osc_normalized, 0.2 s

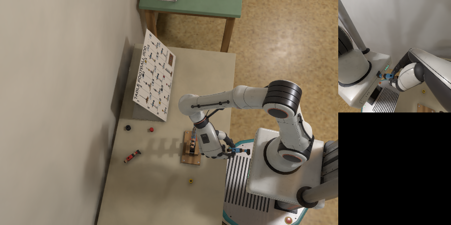R 285 40 331, -66 -13 -74, -18 98 -1, 4, tips 21 47 176, 23 81 178, 9 64 90, -14 60 80, -31 59 72. Base. Camera 404 454 1759, 12 -34 -93, -97 -25 -4

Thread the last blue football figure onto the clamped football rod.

[0.041, 0.086, 0.100, -0.003, -0.001, 0.336, 0.99, 0.000, 0.000, 0.000, 0.000, 0.000, 0.000, 0.000, 0.000, 0.000, 0.000, 0.000, 0.000, 0.000, 0.000, 0.000, 0.000, 0.000, 0.000]
